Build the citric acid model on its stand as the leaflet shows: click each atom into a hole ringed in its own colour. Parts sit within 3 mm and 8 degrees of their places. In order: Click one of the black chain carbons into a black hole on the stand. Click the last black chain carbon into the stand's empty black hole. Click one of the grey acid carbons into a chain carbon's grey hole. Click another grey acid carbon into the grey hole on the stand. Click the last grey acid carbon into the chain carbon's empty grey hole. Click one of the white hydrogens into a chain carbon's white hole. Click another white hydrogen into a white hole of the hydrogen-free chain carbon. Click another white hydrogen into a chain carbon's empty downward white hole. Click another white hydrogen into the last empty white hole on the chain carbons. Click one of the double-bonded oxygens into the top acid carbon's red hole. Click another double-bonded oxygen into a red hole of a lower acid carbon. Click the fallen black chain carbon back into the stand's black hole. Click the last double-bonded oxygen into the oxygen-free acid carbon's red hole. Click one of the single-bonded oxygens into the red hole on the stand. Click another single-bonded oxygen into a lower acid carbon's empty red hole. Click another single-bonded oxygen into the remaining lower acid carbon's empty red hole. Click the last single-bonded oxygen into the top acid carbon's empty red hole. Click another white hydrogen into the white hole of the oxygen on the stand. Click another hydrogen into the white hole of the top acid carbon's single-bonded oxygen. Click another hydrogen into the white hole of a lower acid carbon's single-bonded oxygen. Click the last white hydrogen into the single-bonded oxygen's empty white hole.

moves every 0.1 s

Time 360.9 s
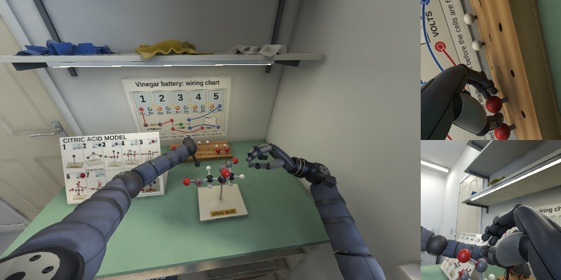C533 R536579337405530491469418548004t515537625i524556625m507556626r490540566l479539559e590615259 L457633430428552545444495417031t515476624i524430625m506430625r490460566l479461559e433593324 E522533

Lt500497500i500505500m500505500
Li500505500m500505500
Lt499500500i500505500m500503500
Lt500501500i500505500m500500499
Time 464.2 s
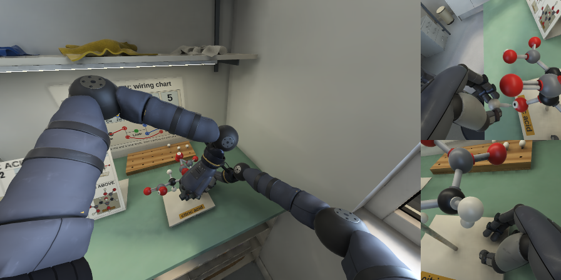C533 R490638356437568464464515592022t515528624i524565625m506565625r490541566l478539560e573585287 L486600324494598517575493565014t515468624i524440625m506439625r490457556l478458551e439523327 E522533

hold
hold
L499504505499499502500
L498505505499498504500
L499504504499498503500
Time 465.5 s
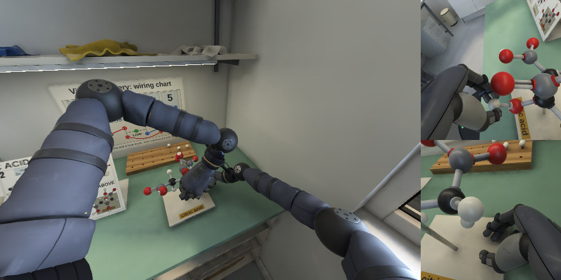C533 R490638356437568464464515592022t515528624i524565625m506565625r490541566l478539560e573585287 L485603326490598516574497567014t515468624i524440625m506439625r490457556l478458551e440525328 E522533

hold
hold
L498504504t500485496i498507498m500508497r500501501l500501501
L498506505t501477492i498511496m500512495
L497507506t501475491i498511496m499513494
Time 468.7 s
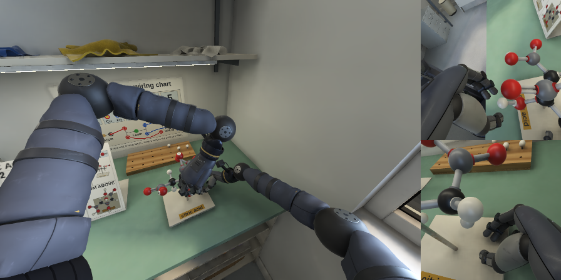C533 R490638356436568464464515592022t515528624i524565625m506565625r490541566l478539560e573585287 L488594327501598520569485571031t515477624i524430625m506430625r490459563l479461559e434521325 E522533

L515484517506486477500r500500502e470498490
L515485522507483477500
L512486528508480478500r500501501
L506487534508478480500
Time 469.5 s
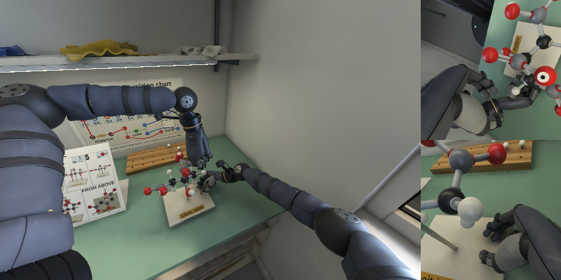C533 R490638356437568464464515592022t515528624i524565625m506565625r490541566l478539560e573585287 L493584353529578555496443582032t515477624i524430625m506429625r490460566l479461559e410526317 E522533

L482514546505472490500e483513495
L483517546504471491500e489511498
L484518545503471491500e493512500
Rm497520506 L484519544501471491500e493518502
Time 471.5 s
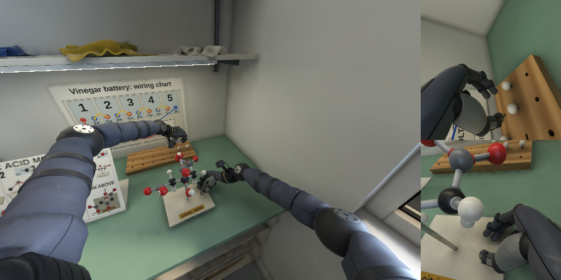C533 R490638356437568464464515592022t515528624i524565625m506565625r490541566l478539560e573585287 L452621429478588542419507442032t515477624i524430625m506429625r490460566l479461559e415553327 E522533

L496511509501494496500
hold
hold
L500503502499500500500
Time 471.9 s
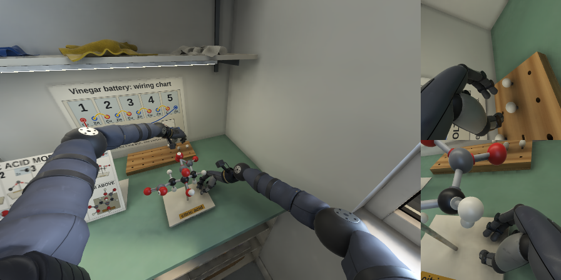C533 R490638356437568464464515592022t515528624i524565625m506565625r490541566l478539560e573585287 L451623430479588542422511438032t515477624i524430625m506429625r490460566l479461559e416555328 E522533

hold
hold
L499509505
L498518508
L498523509499500499500
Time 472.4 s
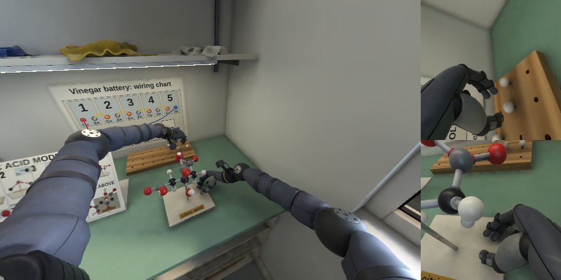C533 R490638356437568464464515592022t515528624i524565625m506565625r490541566l478539560e573585287 L451626431479589541422511438032t515477624i524430625m506429625r490460566l479461559e417558328 E522533

L498523508
L497520507
L497517506
Rm497518506 L499513505
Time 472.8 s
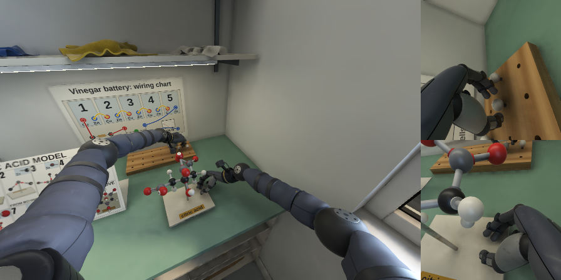C533 R490638356437568464464515592022t515528624i524565625m506565625r490541566l478539560e573585287 L450633433480589541422511438032t515477624i524430625m506429625r490460566l479461559e420566329 E522533

L500508504
hold
hold
Lt500496500i500504500m500504500
hold
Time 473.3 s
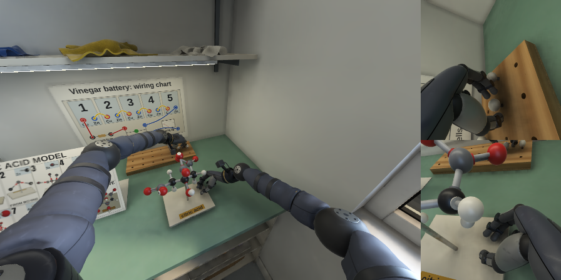C533 R490638356437568464464515592022t515528624i524565625m506565625r490541566l478539560e573585287 L450635433480589541422511438031t515476624i524431625m506430625r490460566l479461559e421567329 E522533

Lt500496500i500504500m500504500
Lt500496500i500504500m500504500
Li500504500m500504500
Lt500497500i500504500m500504500
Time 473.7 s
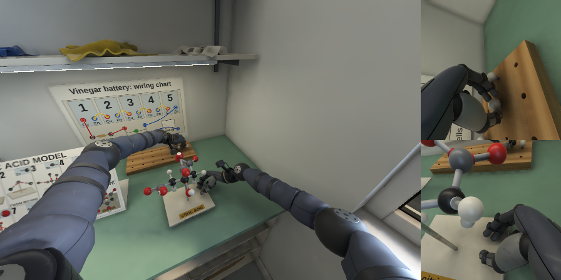C533 R490638356437568464464515592022t515528624i524565625m506565625r490541566l478539560e573585287 L450635433480589541422511438020t515471624i524436625m506436625r490460566l479461559e421567329 E522533

Lt500497500i500504500m500505500
Rm497517506 Lt500497500i500504500
Lt499501500i500504500m501500500
Lt500498500i499500500m500501500
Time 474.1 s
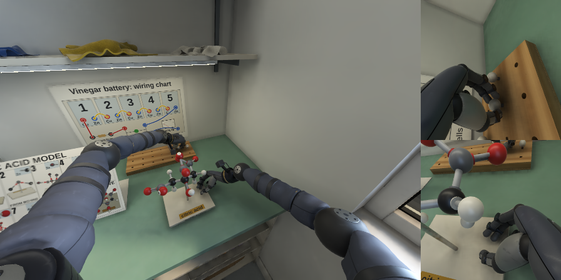C533 R490638356437568464464515592022t515528624i524565625m506565625r490541566l478539560e573585287 L450634433480589541422511438016t515470625i524440625m506439626r490460566l479461559e421567329 E522533

Lt500493498i499501499m500503498r500499499l500500499
Lt501491498r500500497l500500497
Lt501494498m500503499
Li500503499m500504499r500500497
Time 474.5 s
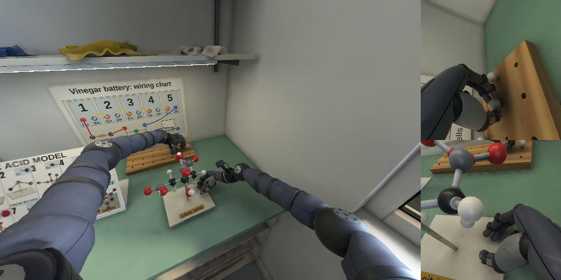C533 R490638356437568464464515592022t515528624i524565625m506565625r490541566l478539560e573585287 L450635433480589541422511438015t516469624i523439625m506439625r490460563l479461557e421567329 E522533

Lr500500497l501499498
Lt500494499l501499498
Lr500499497l501499498
Rm497516507 Lt500493499l500499498
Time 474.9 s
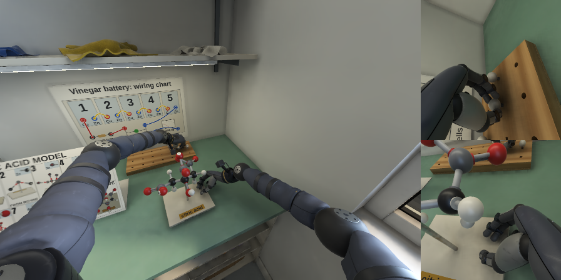C533 R490638356437568464464515592022t515528624i524565625m506565625r490541566l478539560e573585287 L450635433480589541422511438015t516469624i524440625m507439625r490460560l479460555e421567329 E522533

Lt500493498
Lr499499498l500499499
L500504503t500493498l500499499
hold
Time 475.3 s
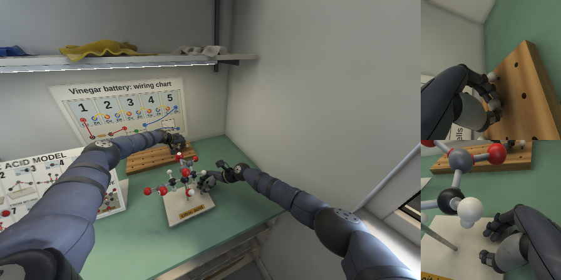C533 R490638356437568464464515592022t515528624i524565625m506565625r490541566l478539560e573585287 L450635433480589541422511438014t516469624i524440625m507439625r490458558l479459553e421567329 E522533

Rm497517506 Lr500499499l500500499
Lt500492498
Rm497518506 L500502502i499503499m499504498
L499495502r500499499
L499488503m500505498
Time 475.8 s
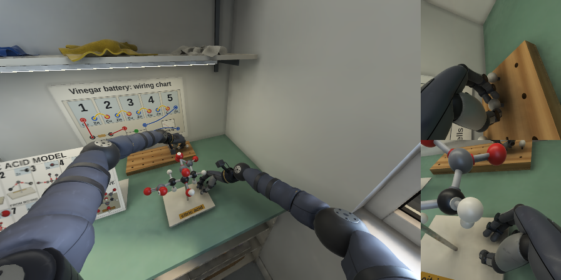C533 R490638356436568464464515592022t515528624i524565625m506565625r490541566l478539560e573585287 L450633433480589541422511438014t515469624i524440625m506439625r490457557l478459552e420566329 E522533

L500484503l500499499
L500486502
L500493502
Rm496519506 L499500503e501495501
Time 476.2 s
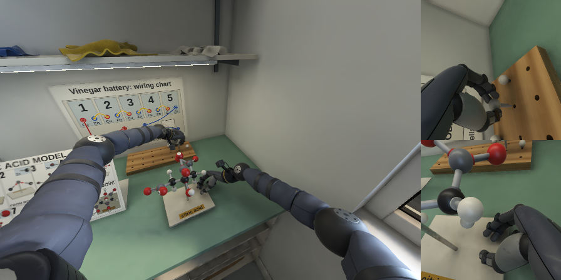C533 R490638356437568464464515592022t515528624i524565625m506565625r490541566l478539560e573585287 L450627433480589541422511438014t515469624i524440625m506439625r490457556l478458551e419562329 E522533

hold
L500502503
hold
hold
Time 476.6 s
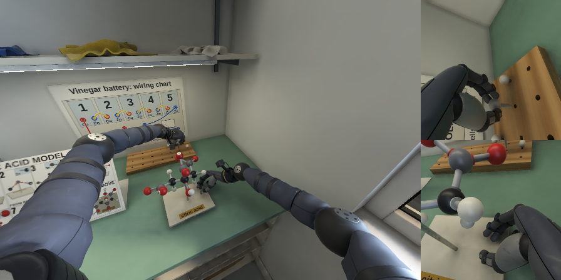C533 R490638356437568464464515592022t515528624i524565625m506565625r490541566l478539560e573585287 L450626433480589541422511438014t515469624i524440625m507439625r490457556l478458551e419560329 E522533

L501493497500503500500
L503482489500507501500
Rm497520506 L505472479499511501500
L508467470499514500500
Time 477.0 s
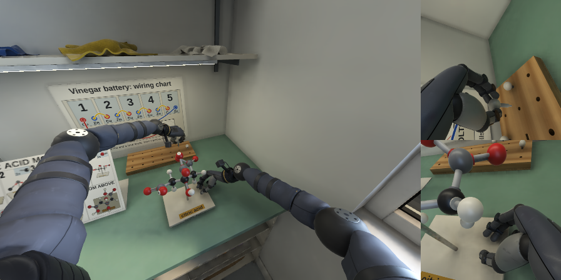C533 R490638356437568464464515592022t515528624i524565625m506565625r490541566l478539560e573585287 L452617426484589543415510448014t515469624i524440625m507439625r490457556l478458551e412555326 E522533

L510464463500516500500
L511462457500517501500e465483474
L512462454501517501500e467486472
L513463452501517500500e470491472
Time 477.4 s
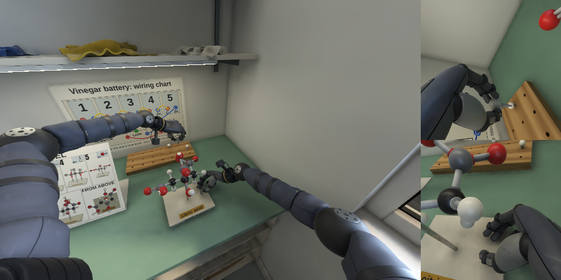C533 R490638356437568464464515592022t515528624i524565625m506565625r490541566l478539560e573585287 L457601409493588548406510467014t515469624i524440625m507439625r490457556l478458551e397548314 E522533

L512465452501516501500
Rm496520506 L512465452501516501500
L512466451502515501500
L512467450502514501500
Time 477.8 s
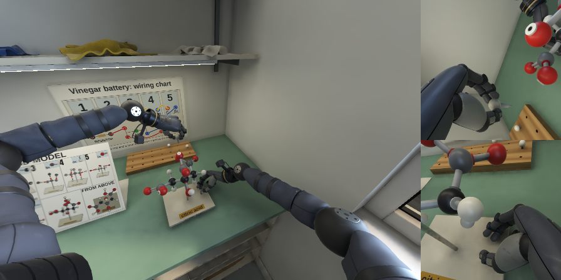C533 R490638356437568464464515592022t515528624i524565625m506565625r490541566l478539560e573585287 L463583384504585552401509493014t515469624i524440625m507439625r490457556l478458551e386548303 E522533

L512468450503514502500
L512470451503514502500
L510475454503512502500
L509481459502511502500
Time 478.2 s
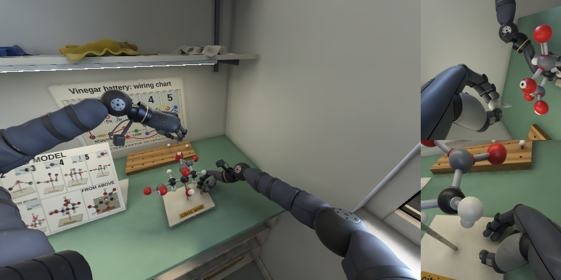C533 R490638356437568464464515592022t515528624i524565625m506565625r490541566l478539560e573585287 L468570362511582556401505512014t515469624i524440625m507439625r490457556l478458551e380551295 E522533

L507490466502510502500
L506499474502509501500
L503508487
L501513498499502501500
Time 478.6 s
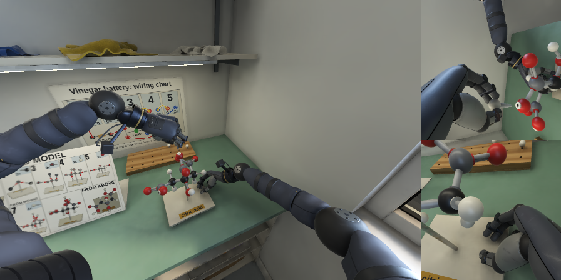C533 R490638356437568464464515592022t515528624i524565625m506565625r490541566l478539560e573585287 L471570352515581557402503522014t515469624i524440625m507439625r490457556l478458551e378553291 E522533

L500511504
L500505504499501500500
hold
hold
L499502504
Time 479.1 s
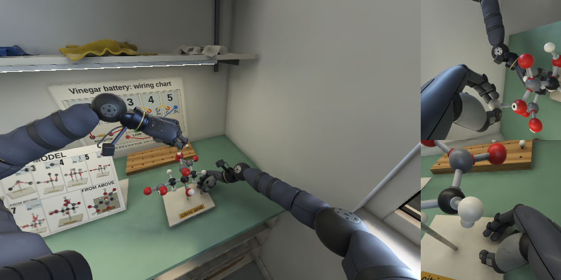C533 R490638356437568464464515592022t515528624i524565625m506565625r490541566l478539560e573585287 L471571352516581556403503523014t515469624i524440625m507439625r490457556l478458551e378553291 E522533

hold
L499502505500500500500
Rm497520506
L499501505
hold
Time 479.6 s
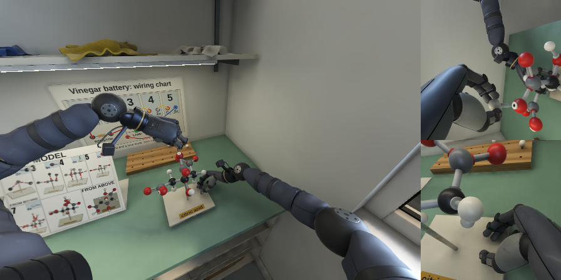C533 R490638356437568464464515592022t515528624i524565625m506565625r490541566l478539560e573585287 L470571352516581557403503523014t515469624i524440625m507439625r490457556l478458551e378553291 E522533

hold
hold
L500504503500500499500
L500506502501500498500
L499507503
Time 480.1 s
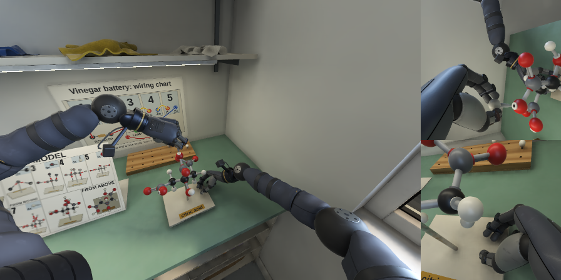C533 R490638356437568464464515592022t515528624i524565625m506565625r490541566l478539560e573585287 L471572352517580557403504523014t515469624i524440625m507439625r490457556l478458551e377554290 E522533

L499507504
Rm496520506 L499506505
L499506504
L499506504
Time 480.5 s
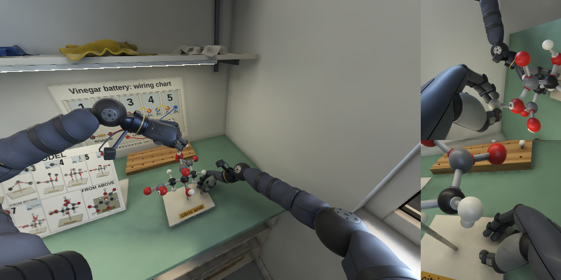C533 R490638356437568464464515592022t515528624i524565625m506565625r490541566l478539560e573585287 L470574352517580558403504523014t515469624i524440625m507439625r490457556l478458551e377555290 E522533

L500506504
hold
L500503504
hold
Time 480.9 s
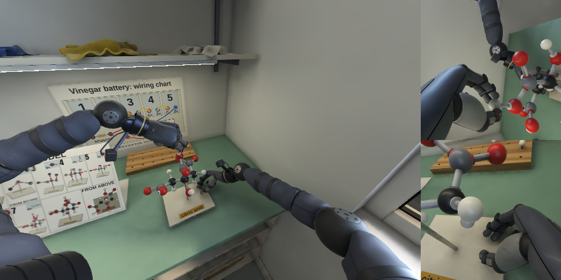C533 R490638356437568464464515592022t515528624i524565625m506565625r490541566l478539560e573585287 L470575352517580558403504523014t515469624i524440625m507439625r490457556l478458551e377555290 E522533

hold
L499504504t501489497m499506498
L499507505499500500500t501482494i499507498m499509496l501501501
L498509505t502478492i499509497m499511495
Rm496519506 L498510505498500500500
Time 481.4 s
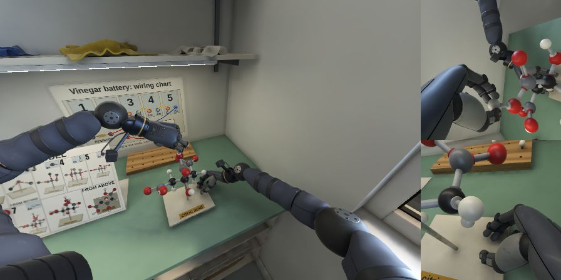C533 R490638356437568464464515592022t515528624i524565625m506566625r490541566l478539560e573585287 L470576353517580558403505523013t515468624i524441625m506439625r490457556l478459552e377555290 E522533

L499510505i499508498l500500499
hold
hold
hold
Rm496518506 L499506505
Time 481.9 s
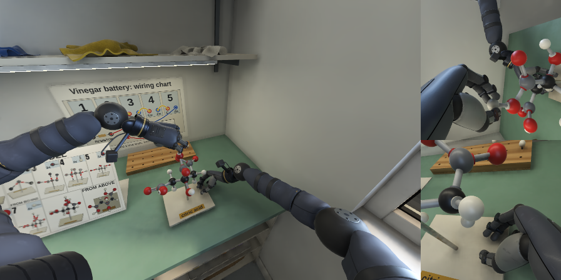C533 R490638356437568464464515592022t515528624i524565625m506566625r490541566l478539560e573585288 L470576353518580557403505523012t514467624i524442625m505439625r490457556l478459551e377555290 E522533

L499504505
Rm496517506 L499501505
L499500504
L499500504
